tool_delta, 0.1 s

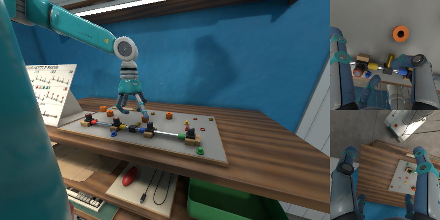R 264 -130 124, 0 100 0, -68 0 73, 126, tips 0 -73 123, 72 0 123, 0 72 123, -72 0 123. L -125 148 404, 0 100 0, 75 0 66, 30, tips 0 22 112, 92 0 112, 0 -22 112, -96 0 109. Base. Head 47 19. Camera 229, 0 33 95, 100 0 0

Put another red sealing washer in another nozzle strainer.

R500500500 L479546500500500500499t500500500i504500496m500500500r500500500 B500500500
